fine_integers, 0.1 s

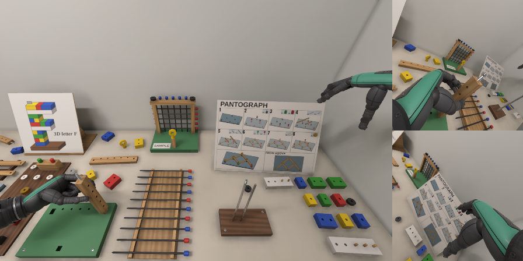R 502 -398 1108, 13 7 -99, 89 44 14, 96, tips 15 -12 123, 21 106 124, 4 106 125, -13 107 122, -28 104 102. L 379 319 907, -1 -96 -29, -100 1 0, 22, tips 15 -27 125, 24 -64 126, 6 -64 126, -11 -43 56, -22 -42 51. Base. Head 0 35. Camera 122 0 1356, 77 0 -64, 0 -100 0
50181,-39758,110798,16192,25999,1883,9600,1496,-1205,12306,2111,10565,12424,395,10633,12532,-1254,10668,12163,-2815,10436,10223,37866,31906,90705,14130,-14325,10516,2201,1457,-2713,12465,2374,-6412,12569,645,-6416,12574,-1051,-4306,5609,-2224,-4201,5060,0,0,0,-4,6182

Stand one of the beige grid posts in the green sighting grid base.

50173,-39767,110799,16193,25999,1884,9600,1492,-1200,12307,2113,10562,12425,393,10631,12533,-1256,10665,12164,-2816,10434,10224,37875,31906,90375,14161,-14329,10508,750,1524,-3603,12272,2274,-6023,12443,594,-6032,12437,-1071,-4329,5605,-2163,-4122,5096,14,-15,-1,-13,6185
